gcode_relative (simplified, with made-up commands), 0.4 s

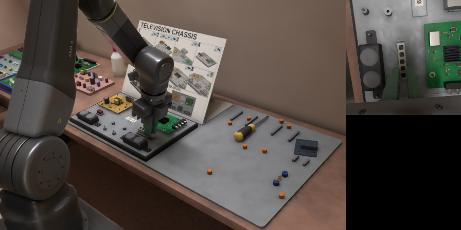R 464 107 751, 1 23 -97, 100 0 1, 10. Base. Camera -167 -620 1355, 61 61 -50, 68 -73 -7

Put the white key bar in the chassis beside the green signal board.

G91 G1 X-0.8 Y0.2 Z1.0 A0.0 B0.0 C0.0 S7.7
